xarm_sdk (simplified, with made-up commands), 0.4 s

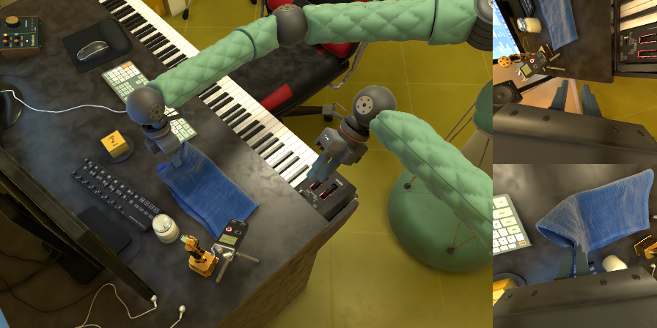R 926 -578 99, 0 19 -98, 0 98 19, 6. L 709 -261 179, 64 -6 -77, -69 40 -61, 26. Camera 1074 -8 993, -28 -42 -87, -76 64 -7
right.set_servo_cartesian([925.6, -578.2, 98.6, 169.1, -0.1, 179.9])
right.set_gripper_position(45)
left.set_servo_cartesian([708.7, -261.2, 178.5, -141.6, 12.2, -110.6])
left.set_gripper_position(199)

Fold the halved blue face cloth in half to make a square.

right.set_servo_cartesian([926.5, -566.4, 111.5, 166.9, -0.4, 179.9])
right.set_gripper_position(0)
left.set_servo_cartesian([709.2, -261.6, 177.9, -141.6, 12.2, -110.6])
